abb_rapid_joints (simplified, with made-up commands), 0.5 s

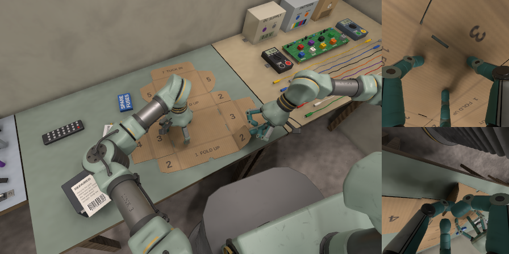R joints 79 56 -84 125 -107 77 134, 396 -147 57, 0 47 -88, 0 88 47, 18, tips 0 14 137, 16 9 109, -16 9 108. L joints 75 24 -76 91 -144 120 89, 520 95 17, -1 -1 -100, 42 91 -1, 89, tips 0 52 146, 45 -25 146, -47 -27 146. Torso joints 259. Base. Camera 94 215 763, 49 -19 -85, -35 -94 1
T_ROB_R: MoveAbsJ [79.2,56.5,-83.9,125.2,-107.3,76.8,134.5], v10, fine, tool0;
T_ROB_R: g_MoveTo 18.1;
T_ROB_R: Set_thumb [0.0,13.7,137.1];
T_ROB_R: Set_index [16.2,9.5,108.7];
T_ROB_R: Set_middle [-16.4,9.2,108.3];
T_ROB_L: MoveAbsJ [75.4,23.8,-76.5,91.5,-143.6,120.0,89.3], v10, fine, tool0;
T_ROB_L: g_MoveTo 89.0;
T_ROB_L: Set_thumb [0.0,51.6,145.9];
T_ROB_L: Set_index [45.2,-25.4,146.4];
T_ROB_L: Set_middle [-46.7,-27.2,146.3];
Set_torso [259.2];
Set_base [0.0,0.0,0.0];

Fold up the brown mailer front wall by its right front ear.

T_ROB_R: MoveAbsJ [78.7,59.2,-83.6,125.2,-106.2,76.6,132.1], v30, fine, tool0;
T_ROB_R: g_MoveTo 9.6;
T_ROB_R: Set_thumb [0.0,-2.5,148.2];
T_ROB_R: Set_index [16.3,9.6,108.6];
T_ROB_R: Set_middle [-16.5,9.2,108.2];
T_ROB_L: MoveAbsJ [74.6,23.6,-77.0,91.8,-144.7,119.3,90.3], v10, fine, tool0;
T_ROB_L: g_MoveTo 93.5;
T_ROB_L: Set_thumb [0.0,52.6,146.9];
T_ROB_L: Set_index [45.2,-31.2,147.4];
T_ROB_L: Set_middle [-48.7,-28.2,147.4];
Set_base [0.0,-0.1,0.0];
